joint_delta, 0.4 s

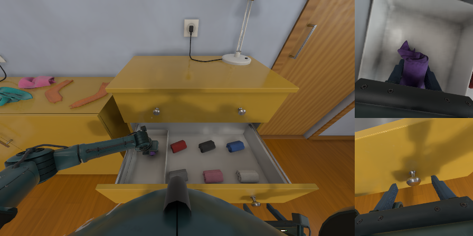R joints -46 77 -42 135 -59 -61 114, 205 -304 76, 77 0 -64, 1 -100 1, 79. L joints 52 35 -85 93 38 -66 68, 487 153 23, 35 1 -94, 1 -100 0, 42. Torso joints 258. Base. Head 0 43. Camera 112 0 628, 73 0 -68, 0 -100 0

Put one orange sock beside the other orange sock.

L501499500499503499498507 B500500500 E500500
